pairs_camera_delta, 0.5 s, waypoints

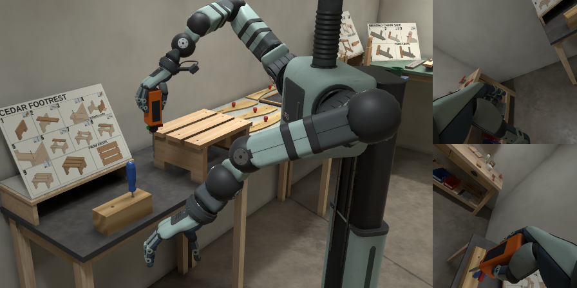R -182 -105 1387, -3 94 34, -89 12 -43, 36, tips 6 15 104, 17 62 105, 3 64 105, -11 67 102. L -85 228 966, -2 92 38, 100 1 4, 80, tips 12 7 104, 18 -85 105, 4 -86 105, -11 -86 102. Base. Camera 832, 2 -92 -38

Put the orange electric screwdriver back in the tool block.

R: position x=-24 y=+22 z=+8 rotation rx=-1.1 ry=+11.1 rz=+4.4 grip=-15 thumb thumb_x=+4 thumb_y=+36 thumb_z=-13 index index_x=+0 index_y=-20 index_z=-6 middle middle_x=+0 middle_y=-12 middle_z=-3 ring ring_x=+1 ring_y=-6 ring_z=-1 | L: position x=+0 y=-1 z=+1 rotation rx=+0.0 ry=+0.0 rz=+0.0 grip=+1 thumb thumb_x=+0 thumb_y=+0 thumb_z=+0 index index_x=+0 index_y=-1 index_z=+1 middle middle_x=+0 middle_y=+0 middle_z=+0 ring ring_x=+0 ring_y=+0 ring_z=+0 | base forward=+0 left=+0 turn_left=+0.0
